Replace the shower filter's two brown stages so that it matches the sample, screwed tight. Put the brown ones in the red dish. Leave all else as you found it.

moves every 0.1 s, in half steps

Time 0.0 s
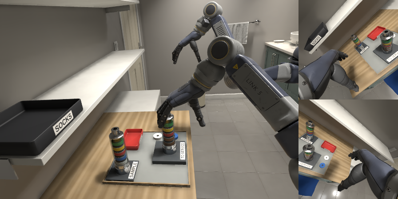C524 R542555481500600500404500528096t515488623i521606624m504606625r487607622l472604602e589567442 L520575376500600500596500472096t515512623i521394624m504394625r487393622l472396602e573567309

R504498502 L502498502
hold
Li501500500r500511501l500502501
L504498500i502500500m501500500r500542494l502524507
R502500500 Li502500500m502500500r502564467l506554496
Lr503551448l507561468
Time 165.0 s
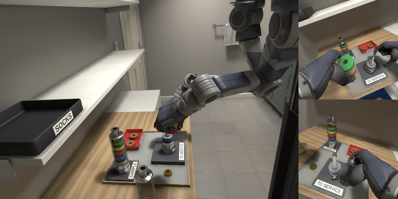C524 R512621450493591459401500517044t515506625i515587625m506543574r490541563l479539558e618584454 L512599406505593537599500486041t515482624i524427625m506426625r490457556l478458551e601565418

R530476574500490500500r500500502l500500501 L498504558
R536480580500488500500r500500502 L496504570
R540482586500486500500 L494504578
R540482588500486500500r500499501 L496504582
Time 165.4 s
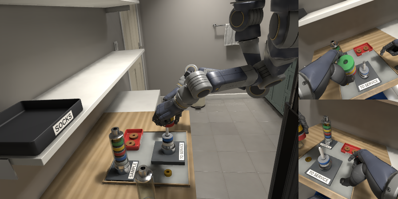C524 R519616468496591458400500508044t515506625i515587625m506544574r490541565l479539559e614585454 L511600421505593537599500486041t515482624i524427625m506426625r490457556l478458551e606559422

R540482588500486500500 L496504578e516466522
R542482586500486500500 L496504562
R540482582500486498500 L498502542
R532486564500488498500 L500500520
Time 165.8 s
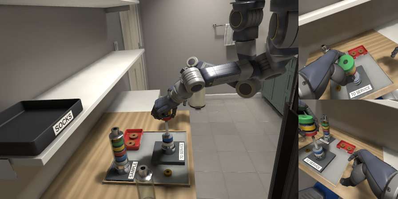C524 R528613488501591458400500498044t515506625i515587625m506544574r490540566l479539559e608587462 L510601435505593537599500486041t515482624i524427625m506426625r490457556l478458551e608554425

R522490544500492500500
R512494520
hold
hold
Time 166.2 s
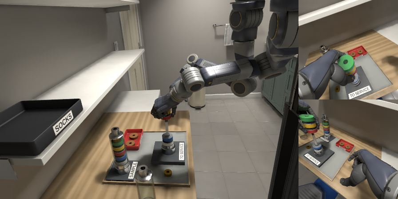C524 R531611494502591458400499494044t515506625i515587625m506544574r490540566l479539559e606587467 L510601436505593537599500486041t515482624i524427625m506426625r490457556l478458551e608553425

hold
hold
L502498498
L502500498
L504502496
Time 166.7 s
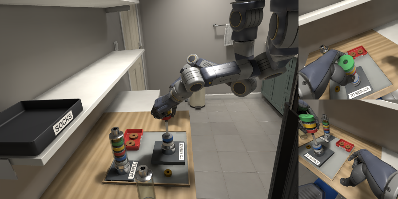C524 R531611494502591458400500494044t515506625i515587625m506544574r490540566l479539559e606587467 L510602436505593537599500486041t515482624i524427625m506426625r490457556l478458551e608553425

L506506496
L504510496
L502512498
L502512498
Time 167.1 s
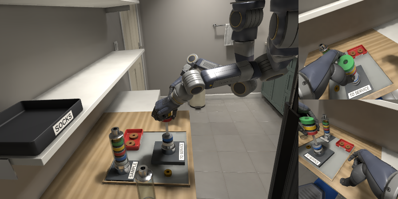C524 R531611494502591458400500494044t515506625i515587625m506544574r490540566l479539559e606587467 L510604436505593537599500486041t515482624i524427625m506426625r490457556l478458551e609555425

L502512498
L502512498
L502514498
L502516498
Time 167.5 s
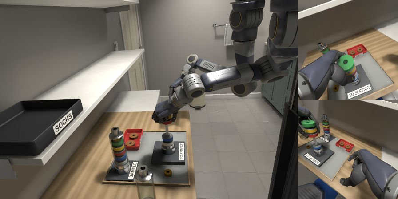C524 R531611494502591458400500494044t515506625i515587625m506544574r490540566l479539559e606587467 L510608436505593537599500486041t515482624i524427625m506426625r490457556l478458551e609556423

L502518498
L502520496
L502520496
L502520498
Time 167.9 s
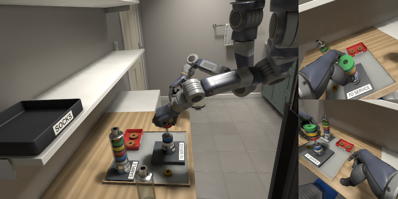C524 R531611494502591458400500494044t515506625i515587625m506544574r490540566l479539559e606587467 L510612436505593537599500486041t515482624i524427625m506426625r490457556l478458551e609558422

L502520498
L500520498
L500520498
L502522498
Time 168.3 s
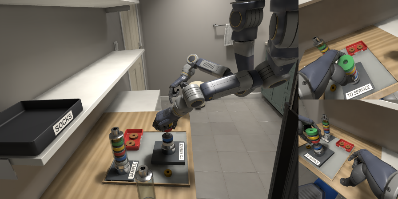C524 R531611494502591458400500494044t515506625i515587625m506544574r490540566l479539559e606587467 L510617436505593537599500486041t515482624i524427625m506426625r490457556l478458551e609560420

L502522498
L502522498
L502518498
L502512498
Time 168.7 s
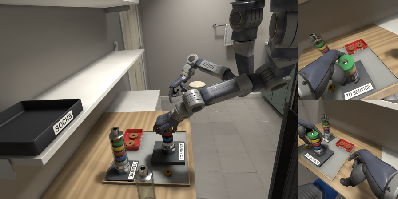C524 R531611494502591458400500494044t515506625i515587625m506544574r490540566l479539559e606587467 L510622436505593537599500486041t515482624i524427625m506426625r490457556l478458551e609562418

L502506498
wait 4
L502498496
hold
hold
hold
Lt500487498i499505499m500508498
L502498498498502500500t501500500i500501500m500501500
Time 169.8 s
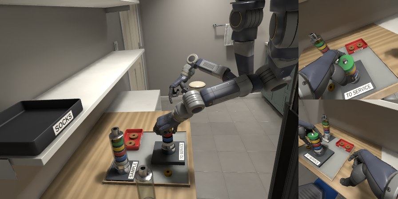C524 R531611494502591458400500494044t515506625i515587625m506544574r490540566l479539559e606587467 L510623436505593537599500486042t515482624i524426625m506426625r490457556l478458551e609562418

Lt500502500i500499500m500499500
L500498498500502500500t500502500i500497500m500497500
Lt500503500i500496500m500496500
L502498496500504502500t500507500i500492500m500492500r500501502l500501501
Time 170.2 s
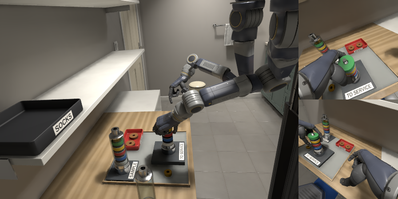C524 R531611494502591458400500494044t515506625i515587625m506544574r490540566l479539559e606587467 L510623436506593536599500485048t515486624i524423625m506423625r490457556l478458551e608563418

L502492494t500511500i500487500m500488500r500502506l501503503
L502482490502502500500r500501504l500501504
L500462482t500505500r500502504l500501503
L498444472r500501505l500499504
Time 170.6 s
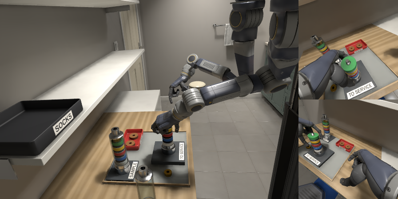C524 R531611494502591458400500494044t515506625i515587625m506544574r490540566l479539559e606587467 L510618434506593537599501483070t515496624i524411625m506411625r490459560l478460555e608563418

L496438468498500500500l501501504e488488514
L496442462496502500500r500499503l501501504e484492514
L496462452492504502500r500500502
L496482444484508504500
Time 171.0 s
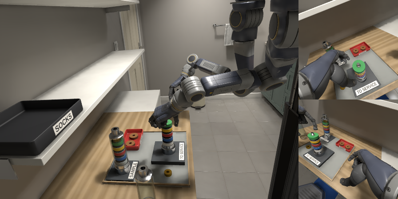C524 R531611494502591458400500494044t515506625i515587625m506544574r490540566l479539559e606588467 L509607425506594533598501481071t515496624i524411625m506411625r490459565l479461559e606562419

R502498498 L494502434478512506500
L494520428474514506500
L496534434474512506500
L496546446476510506500t500495500i500504500m500504500e500522470
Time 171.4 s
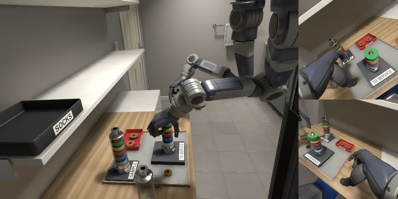C524 R531611494502591458400500494044t515506625i515587625m506544574r490540566l479539559e606587467 L507610410504599514596500472071t515496624i524411625m506411625r490460566l479461559e603570412

L498562462482508506500t500487500i500512500m500512500e502504494
L500576476486504504500t500497500i500502500m500504500e498488518
L502588490490502502500t500489500i500505500m500505500r500500499l500500499e496488518
L502590500492500502500t500498500i500503500m500503500r500500501l500499500e500500498
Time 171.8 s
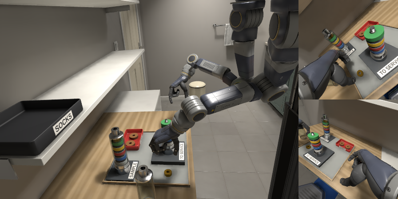C524 R531611494502591458400500494044t515506625i515587625m506544574r490540566l479539559e606588467 L507624404502600504595500468056t515489624i524417626m506418625r490460566l479461559e603569413

L502574500t500497500r500500501e502508488
L502550498496500502500t500497500r500500501l500500501
L502524498498500502500t501482497i499509499m500509498r500500498l500500499
Lt500499500i500502500m500501500r500500499l501500500
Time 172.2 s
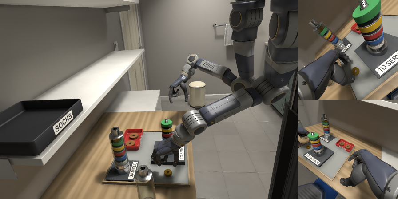C524 R531611494502591458400500494044t515506625i515587625m506544574r490540566l479539559e606587467 L507639404500600500595500468042t515480624i524423625m506424625r490460566l478461559e603571411

hold
L502498498r500500501
L502500498
L502508498i500499500
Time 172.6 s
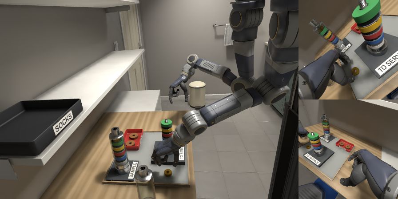C524 R531611494502591458400500494044t515506625i515587625m506544574r490540566l479539559e606587467 L507639404500600500595500468045t515483624i524423626m506423625r490460566l479461559e603571411

L500518498
L500532496
L500540496
L500536498
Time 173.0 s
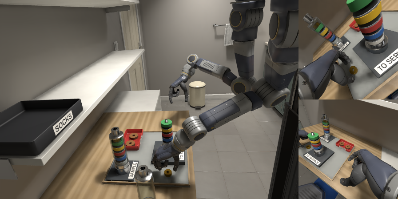C524 R531611494502591458400500494044t515506625i515587625m506544574r490540566l479539559e606587467 L506646404500600500595500468046t515484624i524423626m506423625r490460566l479461559e602573408

L502526498t500495500i500505500m500504500
L502518498t500488500i500512500m500512500
L502510500t500488500i500513500m500512500
Lt500496499i500503499m500502499
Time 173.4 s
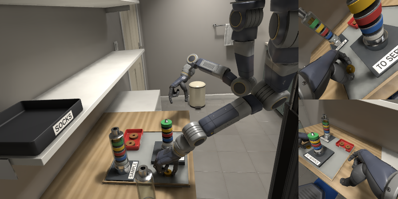C524 R531611494502591458400500494044t515506625i515587625m506544574r490540566l479539559e606587467 L506650404500600500595500468028t515475625i524432626m506433626r490460566l479461559e602574407

Lt501485496i499507498m500505497r500500498l500500499
Lt503470489i498513495m500512494r500500497l500500497
Lt503468487i498517494m500515494
Lt503470488r500500497
